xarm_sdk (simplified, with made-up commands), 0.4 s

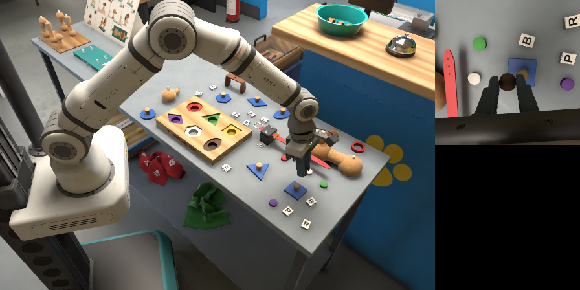R 687 -126 77, 14 -17 -98, -78 -63 -1, 23. Base. Camera 297 -693 814, 16 69 -70, 98 -22 0
arm.set_servo_cartesian([686.7, -126.3, 77.1, -179.6, -12.6, -51.1])
arm.set_gripper_position(177)
base.move(0.0, 0.0, 0.0)

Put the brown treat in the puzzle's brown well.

arm.set_servo_cartesian([598.7, -66.2, 82.5, -179.7, -12.4, -50.3])
arm.set_gripper_position(154)
base.move(-0.3, 0.0, 0.0)
